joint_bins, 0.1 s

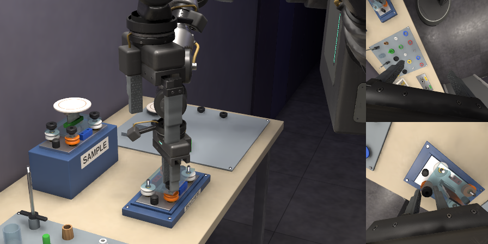R joints 94 -5 -128 94 -51 2 -25, 457 -19 73, 0 0 -100, 54 -84 0, 32. L joints 147 47 -133 123 -73 31 -166, 420 360 400, 0 0 -100, -61 79 0, 110. Torso joints 898. Camera 267 1093 728, 13 -90 -41, -99 -15 1

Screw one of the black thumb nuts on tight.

129 128 128 128 128 129 83 73 129 128 128 127 127 129 127 255 126
